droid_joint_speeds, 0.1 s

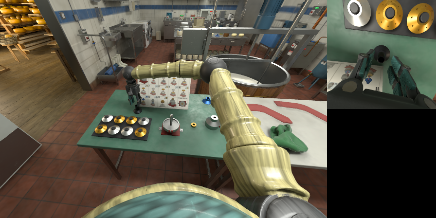R joints 100 22 73 81 102 78 -92, 848 -11 94, -1 0 -100, 53 85 -1, 46. Torso joints 598. Head -16 42. Camera 131 -23 652, 71 -20 -68, -28 -96 0

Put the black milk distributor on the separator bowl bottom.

[0.00, 0.00, 0.00, 0.00, 0.00, 0.00, 0.00, 0.59, 0.000, 0.00, 0.00]
